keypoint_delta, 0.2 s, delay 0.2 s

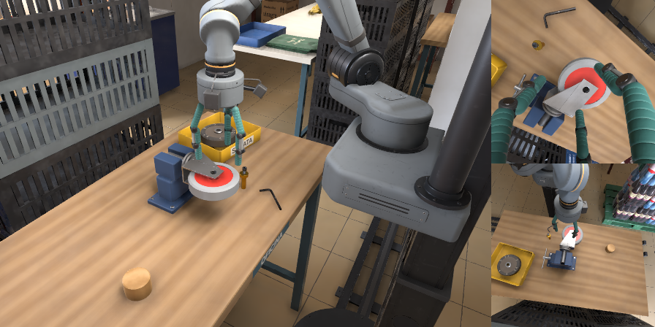R -47 464 747, 0 100 0, 73 0 -68, 96. Base. Camera 649, 1 55 83, 100 -2 0

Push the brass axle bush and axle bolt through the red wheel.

R540506569519500484482501518 B500500500
